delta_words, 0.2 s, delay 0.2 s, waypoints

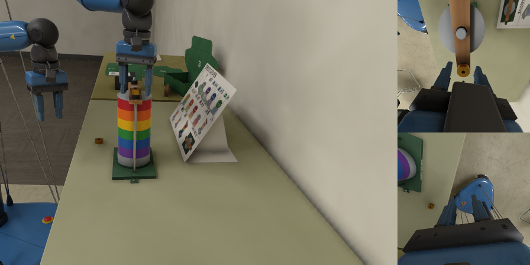R -391 350 878, 0 100 0, -75 0 -66, 38. L -146 247 852, 0 100 0, 100 0 -3, 54. Base. Camera 513, 4 38 92, 100 -9 0

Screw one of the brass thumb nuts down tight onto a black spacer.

R up 1 tipaway 0 L near 1 ccw 33 close 41 B500500500
